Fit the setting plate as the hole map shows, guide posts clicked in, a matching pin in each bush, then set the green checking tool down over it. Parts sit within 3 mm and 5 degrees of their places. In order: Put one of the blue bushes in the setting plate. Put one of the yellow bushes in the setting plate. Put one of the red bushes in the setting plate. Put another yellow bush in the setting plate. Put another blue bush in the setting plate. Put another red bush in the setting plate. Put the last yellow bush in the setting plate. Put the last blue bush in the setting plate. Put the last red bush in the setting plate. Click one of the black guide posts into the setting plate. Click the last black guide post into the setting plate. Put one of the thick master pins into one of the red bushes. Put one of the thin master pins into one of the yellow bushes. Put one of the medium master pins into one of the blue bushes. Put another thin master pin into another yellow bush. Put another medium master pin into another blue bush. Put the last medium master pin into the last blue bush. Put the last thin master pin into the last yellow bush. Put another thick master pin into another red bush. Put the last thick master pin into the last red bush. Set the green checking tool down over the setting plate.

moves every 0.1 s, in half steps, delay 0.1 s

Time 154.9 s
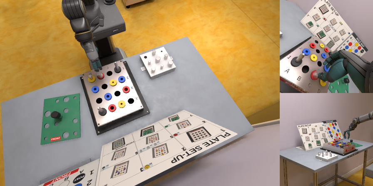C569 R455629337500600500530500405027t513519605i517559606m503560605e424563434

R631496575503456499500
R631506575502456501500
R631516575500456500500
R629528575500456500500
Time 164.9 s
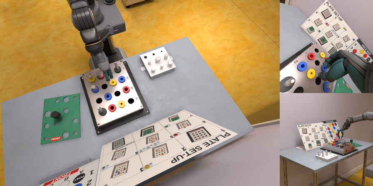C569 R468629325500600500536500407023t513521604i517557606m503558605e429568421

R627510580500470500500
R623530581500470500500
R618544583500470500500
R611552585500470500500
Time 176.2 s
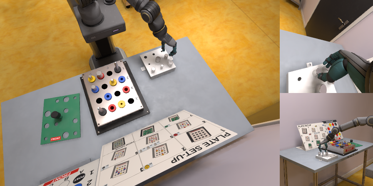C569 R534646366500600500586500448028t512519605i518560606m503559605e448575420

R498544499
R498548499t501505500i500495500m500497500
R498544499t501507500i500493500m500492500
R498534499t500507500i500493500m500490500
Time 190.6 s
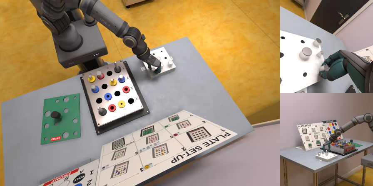C569 R515656345500600500589500454014t513525604i518552606m503552605e426574380

R499460497
R498448499
R489438494500502500500t501506498i499496498m500498499
R474428483500506500500t501508498i499495498m500497499
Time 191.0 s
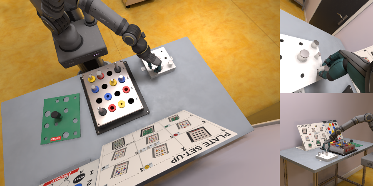C569 R515652345500600500589500454014t513525604i518552606m503552605e424572380

R449428462500512500500t501509498i499494498
R422440443500520500500i500493498
R402454427500524500500t501509498
R392464420500528500500
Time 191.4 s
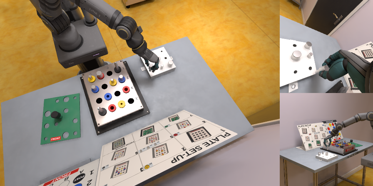C569 R509641340500600500586500450013t513526604i518552605m503552605e418569382

R387470416502530501500
R385472415501530503500
R385474415502530501500
R385476415499530502500
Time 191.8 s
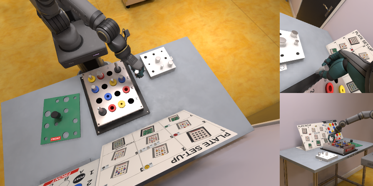C569 R492636328500600500578500437013t513526604i518551605m503552605e409565385

R385476415500530500500
R387478416500528500500
R395482423500526500500
R410490434499522502500
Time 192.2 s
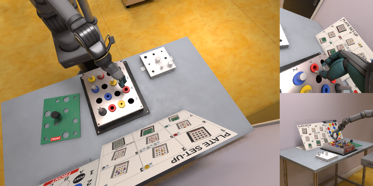C569 R475633315500600500567500425013t513526604i518551605m503552605e403563387

R432500450499518502500
R456510467
R475514481
R487510489500504500500
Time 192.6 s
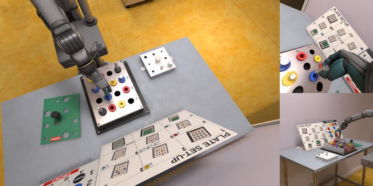C569 R462632306500600500558500419013t513526604i518551605m503552605e401563387

hold
hold
hold
hold
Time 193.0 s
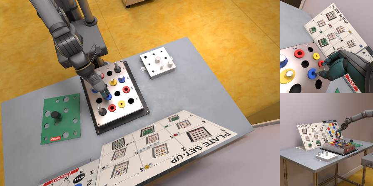C569 R461633305500600500557500418013t513526604i518551605m503552605e401563386

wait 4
R500510500
R501520503
R501528503
R499526502
R498522499
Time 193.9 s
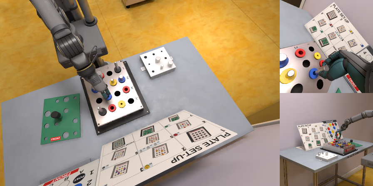C569 R461636305500600500557500418013t513526604i518551605m503552605e402563386

R498518499
R498512499
hold
hold
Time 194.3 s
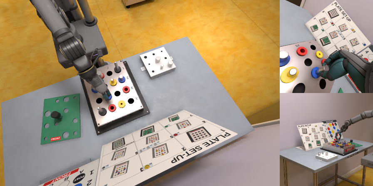C569 R461639305500600500557500418013t513526604i518551605m503552605e402563385

hold
hold
R501510498
R500520500
R500528500
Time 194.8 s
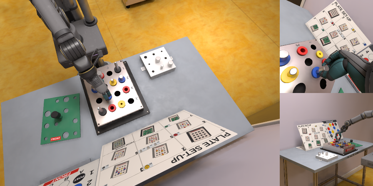C569 R461640305500600500557500418013t513526604i518551605m503552605e402563385

R498528499t501507498i499495498
R498522499t500502500i500498500m500499500
Rt500499500i500501500m500501500
Rt500499500i500501500m500502500
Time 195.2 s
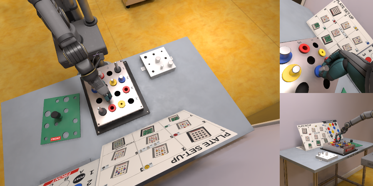C569 R461644305500600500557500418014t513525605i518552606m503552605e403564383

Rt500498500i500502500m500502500
Rt500498500i500503500m500503500
Rt500496500i500505500m500505500
hold
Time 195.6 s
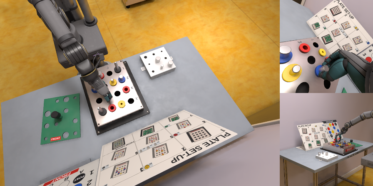C569 R461645306500600500557500418019t513523605i518555605m503555605e403564383

hold
hold
R498486499i499501500
R500468500
R511446506500496500500
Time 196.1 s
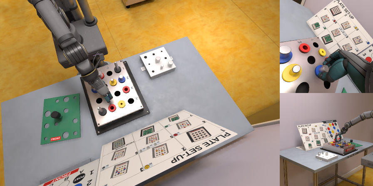C569 R461644306500600500557500418026t513520605i518558605m503558605e403564383

R526438517500492500500t500502500i500498500m501499500
R557450538500486500500
R586470558500480500500i500499500m500499500
R608490574500474500500
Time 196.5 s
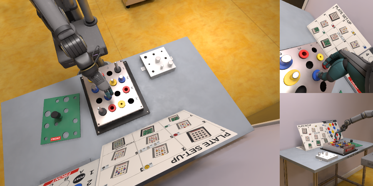C569 R464636308500600500560500420024t513521605i518557605m504558605e402563386

R618502581500470500500
R620508582500470500500
R620512582501470498500
R620516582501470498500
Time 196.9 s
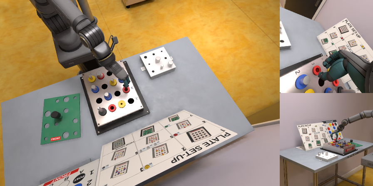C569 R482635320499600500571500429023t513522605i518557606m503557605e406564386

R620518584501470498500
R620520584500470500500
R620520584500470500500
R618522581501470498500
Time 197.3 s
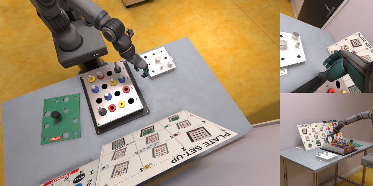C569 R501638332499600500581500442023t513522605i518557606m503557605e414567383

R613522578501472498500
R597524568501476498500
R578526556501480498500
R553528537
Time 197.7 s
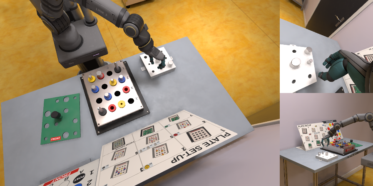C569 R520641345499600500589501455023t513522605i518557606m503557605e424573380

R531528521501492498500
R516520509
hold
hold
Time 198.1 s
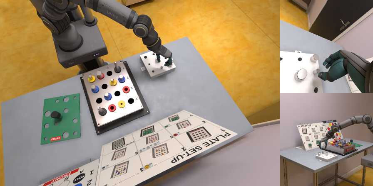C569 R527646350500600500592500460023t513522605i518557606m503557605e430576380

R498500499
hold
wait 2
R498514499
R498528499
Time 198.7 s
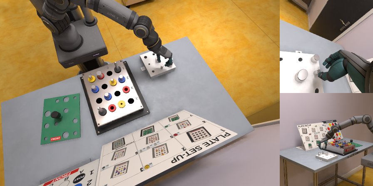C569 R527646350500600500592500460023t513522605i518557606m503557605e430577380

R498542499
R499546497t500503500i500496500m500497500
R496542499t500505500i500494500m500495500
R498534499t500505500i500494500m500495500
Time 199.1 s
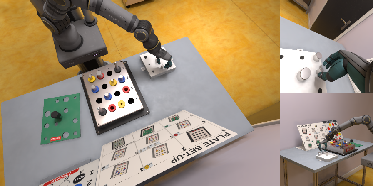C569 R527652350500600500592500460022t513522605i518557606m503557605e431578379

R498520499t500505500i500494500m500495500
Rt500505500i500494500m500495500
Rt500505500i500494500m500495500
Rt500500499i500499500m500495500
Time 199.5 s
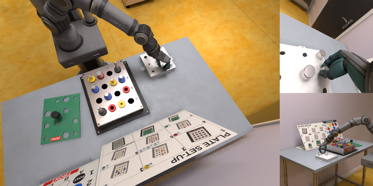C569 R527656350500600500592500461010t513528605i518550606m503550605e432579379

Rt500504498i500496498m500499499
Rt501509497i500494497m500499498
Rt500508498i500495498m501500499
Rt500507499
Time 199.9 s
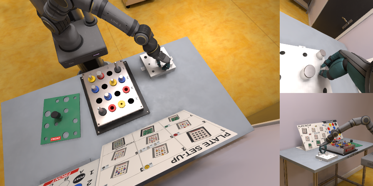C569 R527656350500600500592500460007t513529604i518548605m503549605e432579379

R499490497t500506499i499496499m500498500
R499474497
R499458497
R498444499
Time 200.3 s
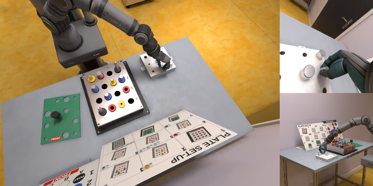C569 R527655350500600500592500460007t513529605i518548606m503549606e432579379

R489434488500502500500
R472426470500508500500t501506498m501497498
R447432442500514500500
R424446418500520500500
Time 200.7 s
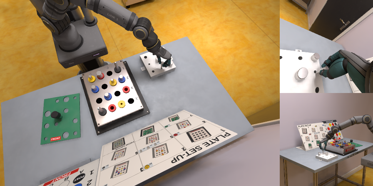C569 R526646348500600500591500459007t513529605i518548606m503549606e429576379

R408460402500524500500m500498499
R401470393499528502500t501507498
R398474388499528502500i500495498
R398476388499530502500
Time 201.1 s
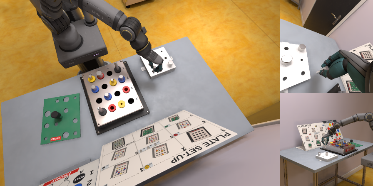C569 R513639335500600500586500449007t513529605i518548606m503549605e421571379

R398476388500528500500
R397476390500528500500
R397476390500528500500
R399476391500528500500t501508498
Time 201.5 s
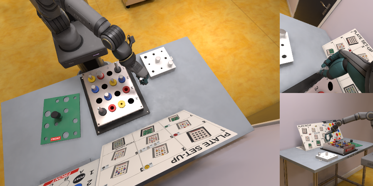C569 R497635318500600500577500436007t513529605i518547605m503549605e414569378

R407480400500526500500m500497499
R418488412500524500500
R436500432500518500500
R458512455500512500500
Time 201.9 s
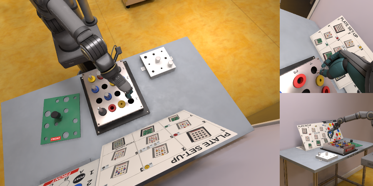C569 R483632302500600500567500426006t513529605i518547605m503549605e410568375

R477516473
hold
hold
hold
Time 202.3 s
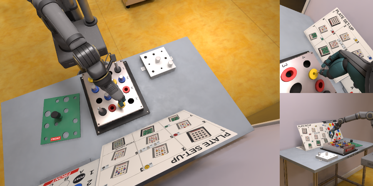C569 R477634296500600500563500422006t513529605i518547605m503549605e410569373

R498500499
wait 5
R499508502
R499518504
R499522504
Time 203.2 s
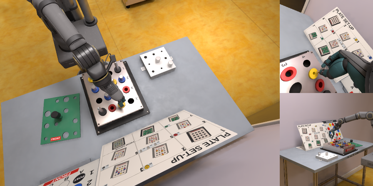C569 R477635296500600500563500422006t513529605i518547605m503549605e410569373

R499522502
R500520500
R498516499
R498512499
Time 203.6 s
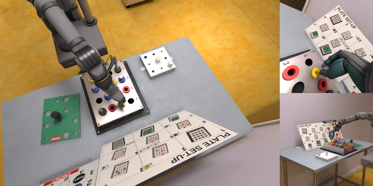C569 R477638297500600500563500422006t513529605i518547605m503549605e410569373

hold
hold
hold
hold
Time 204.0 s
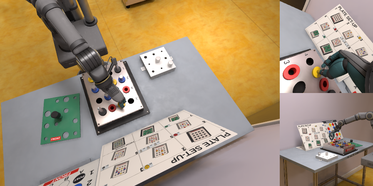C569 R477640297500600500563500422006t513529605i518547605m503549605e410570373

R498510499
R498520499
R498528499
R500528500t500505498i499497499
R500520500t500502500i500499500m500499500
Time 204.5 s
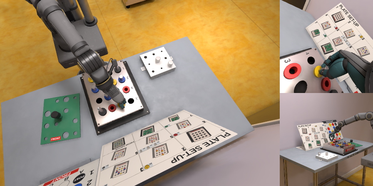C569 R477643297500600500563500422006t513529605i518548605m503549605e411570372

R500512500t500499500i500501500m500501500
R498506499t500499500i500501500m500502500
Rt500498500i500502500m500502500
Rt500498500i500503500m500503500
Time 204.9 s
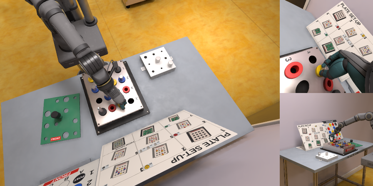C569 R477645297500600500563500422010t513527605i518549606m503551606e411570371

Rt500495500i500507500m500505500
hold
hold
hold
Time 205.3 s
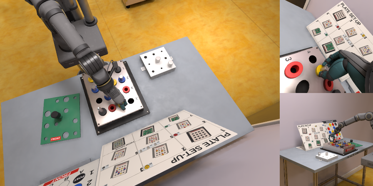C569 R477645297500600500563500422020t513523605i518556606m503556606e411570371

R500482500
R502466501
R510446508500498500500
R525440519500494500500t500498500i500501500m501501500
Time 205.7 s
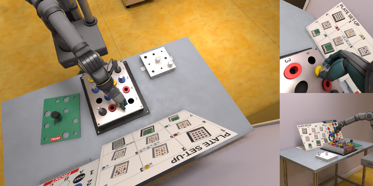C569 R477642297500600500563500422021t513523605i518556606m503556606e411570372

R555452544500486500500t500493500i500506500m501507500
R581474567500480500500
R598496585500474500500
R604508598500472500500
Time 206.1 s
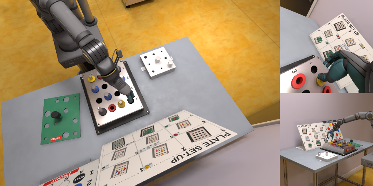C569 R486635304500600500568500427032t513517605i518561606m504562606e412569374

R602514606500470500500
R596514612500470500500
R587516618500470500500
R582516622502470501500
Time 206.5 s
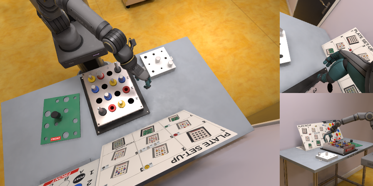C569 R502637320500600500579500439034t513516605i518562606m504563606e417570376

R576516626502470501500
R569514628501470498500
R560514631501470498500
R551514631501472498500
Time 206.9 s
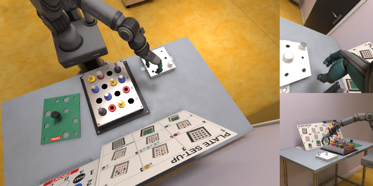C569 R515640340499600500588500452034t513516605i518562606m504563606e421571380

R539518616500476500500
R529522596500480500500
R518526565500486500500
R510526539
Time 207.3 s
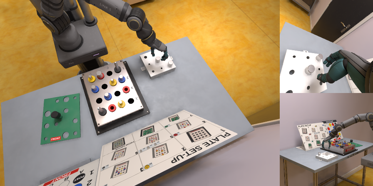C569 R521643358500600500593500464034t513516605i518562606m504563606e424571384

R503520518
R500510506
hold
hold
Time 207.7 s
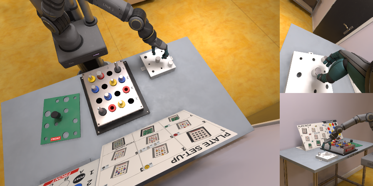C569 R522646361500600500594500467034t513516605i518562606m504563606e425572384

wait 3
R499514497
R498530499
R498544499
R498548499t500504500i500496500m500497500
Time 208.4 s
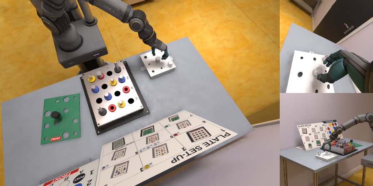C569 R522649361500600500594500467034t513516605i518562606m504563606e426572384

R497542497t500507500i500494500m500491500
R499534497i500494500m500489500
Rt500506500i500494500m500494500
R498510499t500502499i499498499m500500499
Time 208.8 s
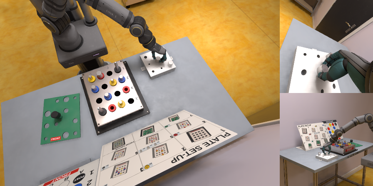C569 R522655361500600500594500467022t513521605i518557606m504555606e428574384

Rt500507498i499497499m500500499
Rt501511497i499495498m500498498
Rt501507498i500496499m500498499
hold
R499490497
R499476497
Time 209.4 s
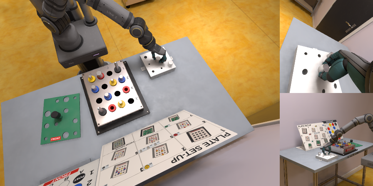C569 R522656361500600500594500466021t513522604i518556605m504555605e428574384

R499458497
R498444499
R489432488501502498500
R473424468500506500500t500507499i500495499
